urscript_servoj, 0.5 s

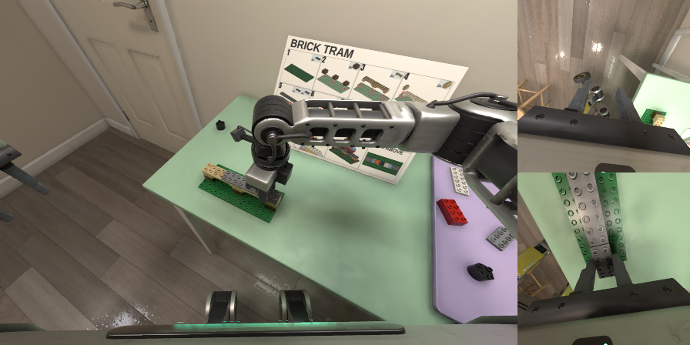R joints 75 21 -89 108 -106 90 26, 361 -25 61, 1 0 -100, 87 -48 1, 31. L joints 67 101 -63 128 96 -91 89, 279 399 171, 1 0 -100, 88 -48 0, 46. Torso joints 355. Base. Head -1 53. Camera 113 -1 460, 61 -1 -80, -1 -100 0
servoj([1.3021, 0.3714, -1.5532, 1.8886, -1.8414, 1.5705, 0.4496]) # right
rq_move(184) # right
servoj([1.1684, 1.7696, -1.0949, 2.2418, 1.6782, -1.5821, 1.5600]) # left
rq_move(148) # left
set_torso([0.355])
set_base([0.000, 0.000, 0.0000])
set_head([-0.0125, 0.9202])

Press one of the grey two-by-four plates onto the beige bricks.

servoj([1.2919, 0.3707, -1.5625, 1.8835, -1.8526, 1.5600, 0.4484]) # right
rq_move(255) # right
servoj([1.1695, 1.7677, -1.0924, 2.2398, 1.6801, -1.5862, 1.5599]) # left
set_torso([0.354])
set_base([0.000, 0.000, 0.0004])
